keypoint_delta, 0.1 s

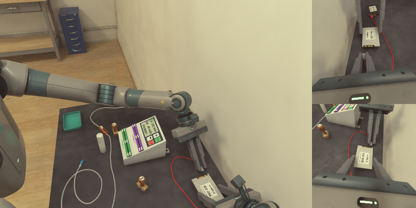R 187 673 367, -26 71 66, 93 0 36, 69. L 172 685 482, 31 77 -57, -88 0 -48, 13. Base. Camera 708, 0 62 78, 100 0 0

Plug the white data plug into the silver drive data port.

R494510512510501503492501496 L500499501502501503481501489 B500500500
